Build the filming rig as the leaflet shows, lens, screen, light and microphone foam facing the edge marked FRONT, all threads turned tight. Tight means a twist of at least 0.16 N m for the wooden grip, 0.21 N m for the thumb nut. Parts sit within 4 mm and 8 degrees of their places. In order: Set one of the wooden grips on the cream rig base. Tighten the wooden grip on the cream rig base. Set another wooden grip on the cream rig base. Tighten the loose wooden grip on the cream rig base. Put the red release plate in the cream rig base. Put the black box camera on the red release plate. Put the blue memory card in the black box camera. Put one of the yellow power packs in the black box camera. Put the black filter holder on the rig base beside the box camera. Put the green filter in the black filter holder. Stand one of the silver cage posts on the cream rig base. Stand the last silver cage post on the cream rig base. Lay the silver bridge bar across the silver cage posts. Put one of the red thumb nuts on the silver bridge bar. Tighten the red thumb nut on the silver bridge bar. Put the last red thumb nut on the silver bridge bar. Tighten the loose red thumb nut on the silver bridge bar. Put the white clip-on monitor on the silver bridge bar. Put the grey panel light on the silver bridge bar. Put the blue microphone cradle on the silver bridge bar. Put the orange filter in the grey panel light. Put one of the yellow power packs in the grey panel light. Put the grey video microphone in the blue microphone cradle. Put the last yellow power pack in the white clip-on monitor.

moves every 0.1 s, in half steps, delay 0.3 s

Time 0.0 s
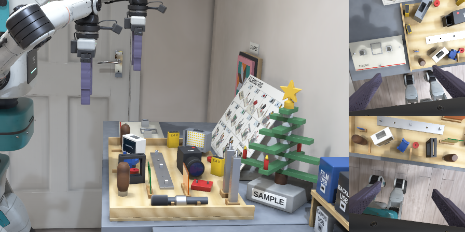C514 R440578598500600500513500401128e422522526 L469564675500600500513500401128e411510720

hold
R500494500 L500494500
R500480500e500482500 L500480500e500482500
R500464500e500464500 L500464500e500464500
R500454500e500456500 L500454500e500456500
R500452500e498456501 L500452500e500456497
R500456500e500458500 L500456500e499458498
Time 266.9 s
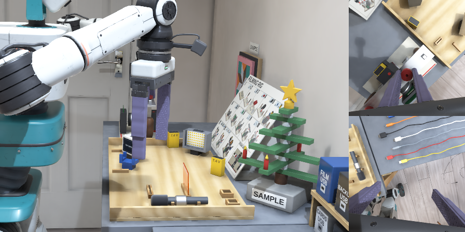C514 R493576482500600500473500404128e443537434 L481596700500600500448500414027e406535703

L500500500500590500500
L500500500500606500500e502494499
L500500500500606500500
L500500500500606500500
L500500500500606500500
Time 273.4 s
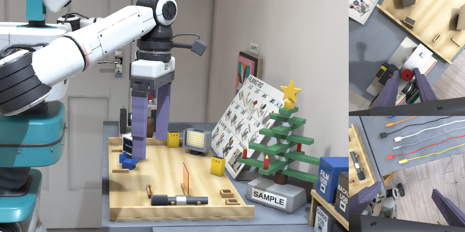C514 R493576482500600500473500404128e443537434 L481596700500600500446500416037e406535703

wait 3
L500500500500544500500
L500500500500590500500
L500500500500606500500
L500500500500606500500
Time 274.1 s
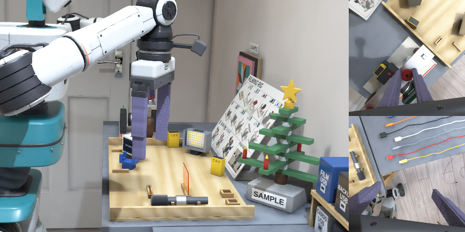C514 R493576482500600500473500404128e443537434 L481596700500600500444500417027e406535703

L500500500500606500500e504496499
L500500500500606500500
L500500500500606500500
L500500500500606500500
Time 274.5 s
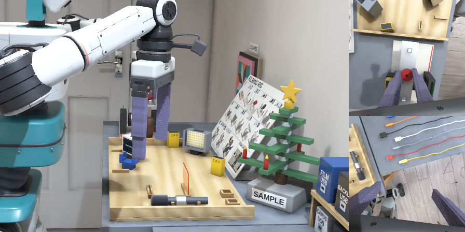C514 R493576482500600500473500404128e443537434 L481596700500600500402500482027e406535703

L500500500500606500500
L500500500500606500500e497496500
L500500500500606500500
L502500499500606500500
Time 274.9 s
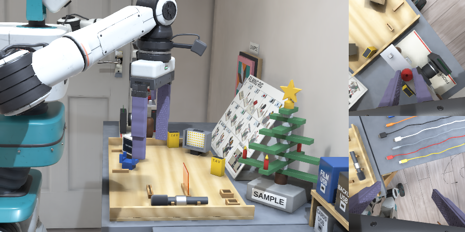C514 R493576482500600500473500404128e443537434 L481596700500600500419500558027e406536703

L502500499500606500500
L502500499500606500500
L502500499500606500500e500500500
L502500499500606500500
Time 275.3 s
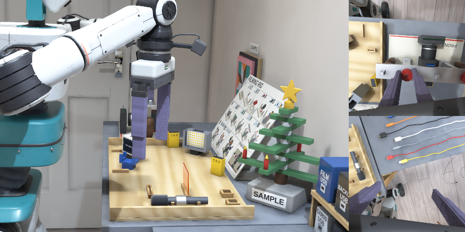C514 R493576482500600500473500404128e443537434 L481596700500600500476500597027e406536703

L502500499500608500500
L502500499499608498500e497498500
L500500500499606498500
L502500499500606500500
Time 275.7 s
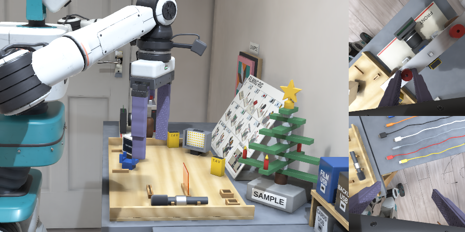C514 R493576482500600500473500404128e443537434 L481596700499600500562500579027e406536703

L502500499500606500500
L502500499499606498500
L500500500499606498500e497496500
L500500500500606500500
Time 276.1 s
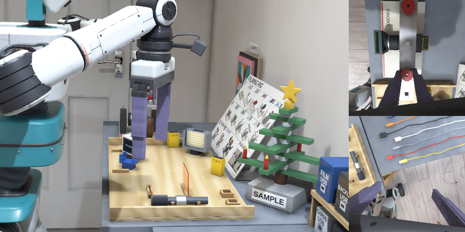C514 R493576482500600500473500404128e443537434 L481596700499600500600501509027e406536703

L502500499500606500500
L502500499500604500500
L500500500500588500500
L500500500499568498510
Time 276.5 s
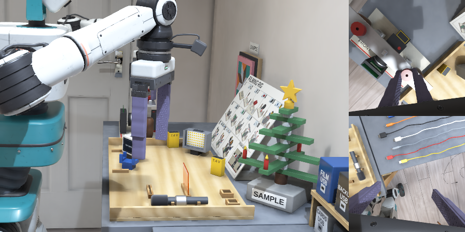C514 R493576482500600500473500404128e443537434 L481596700500600500576501435027e406536703

L500500500499538498500
L500500500500512500500
hold
L500500500500498500500
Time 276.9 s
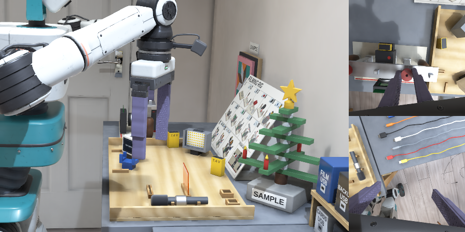C514 R493576482500600500473500404128e443537434 L481596700500600500526500403027e406537703

L499500498500484500500
L499500498500464500500
L500500500500434500500
L500500500500406500500e497496500
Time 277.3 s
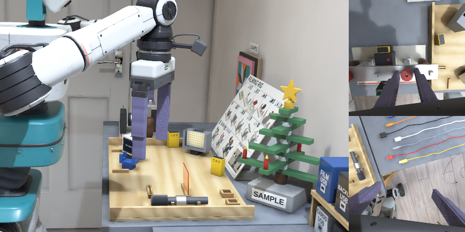C514 R493576482500600500473500404128e443537434 L481596700500600500526500403037e406537703

L500500500500392500500
L502498499500390500500
L500500500500390500500
L500500500500390500500e494494499
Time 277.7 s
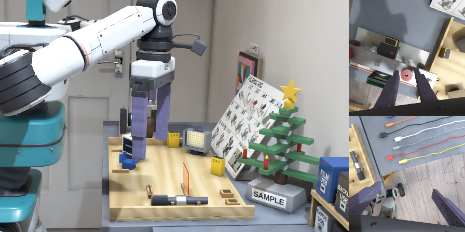C514 R493576482500600500473500404128e443537434 L481596700500600500574500432037e406536703

L500500500500390500500
L500500500500390500500
L498502501500390500500
L498500501502390499500
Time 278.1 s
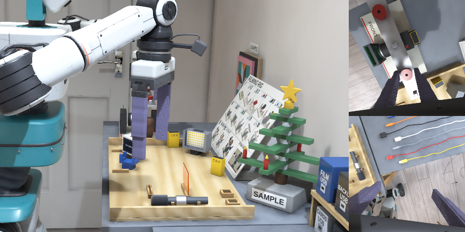C514 R493576482500600500473500404128e443537434 L481596699500600500600500509037e406536703

L500500500502392499500e497496500
L502500499500392500500
L502498499499390498500
L500500500500390500500
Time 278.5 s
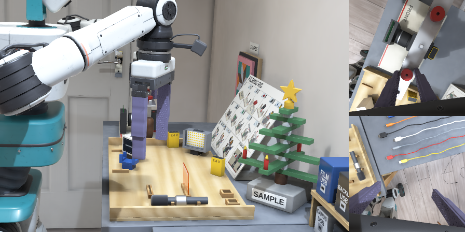C514 R493576482500600500473500404128e443537434 L481596700500600501560500580037e406536703

L498502501500390500500
L500500500500390500500e497496500
L500500500500390500500
L501498502500390500500
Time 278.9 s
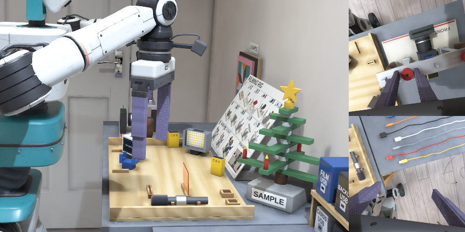C514 R493576482500600500473500404128e443537434 L481596699500600500481500598037e406536703

L500500500500390500500
L500502500500390500500e502494499
L500500500500392500500
L500498500500392500500
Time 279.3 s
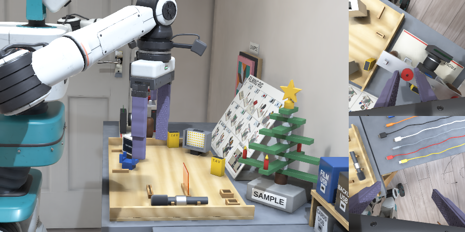C514 R493576482500600500473500404128e443537434 L481596700500600500420500560037e406536703

L500500500500390500500
L500500500500392500500
L500500500500400500500e504494499
L500500500500416500480
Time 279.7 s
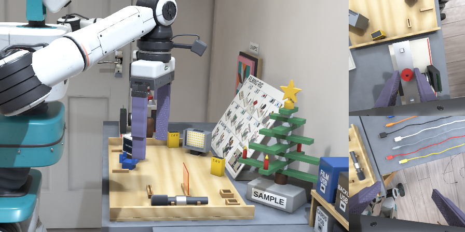C514 R493576482500600500473500404128e443537434 L481596700500600500404500471037e406536703

L500500500500448500500
L500502500500480500500
L500500500500496500500
hold
